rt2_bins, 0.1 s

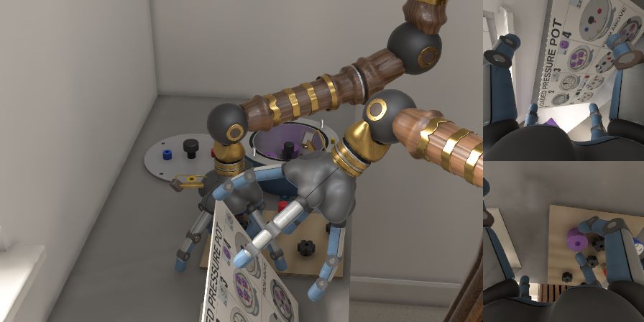R 552 -174 52, 0 0 -100, -85 -53 0, 174, tips 0 -142 158, 52 0 179, 0 52 178, -140 0 160. L 556 150 291, 64 -9 -76, -54 -76 -36, 195, tips 0 110 179, 110 0 179, 0 -110 179, -110 0 179. Base. Camera 812 1158 1078, -18 -83 -52, -98 22 -2

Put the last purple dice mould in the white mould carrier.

0 128 128 126 128 128 128 28 128 128 128 128 128 128 128 128 128 128 128 128 128 128 128 128 128 128 0 128 128 128 128 128 128 128 128 128 128 128 128 128 128 128
